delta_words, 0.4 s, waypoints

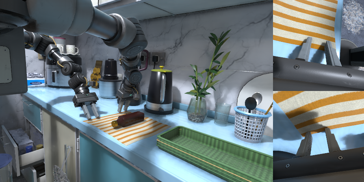R -63 277 903, -24 94 24, -70 0 -71, 32. L -194 280 779, 50 71 -50, -71 0 -71, 32. Camera 297, 1 19 98, 100 -5 0

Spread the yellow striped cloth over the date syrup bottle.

R left 3 down 5 near 4 close 18 L right 3 down 1 away 4 tipaway 0 close 11
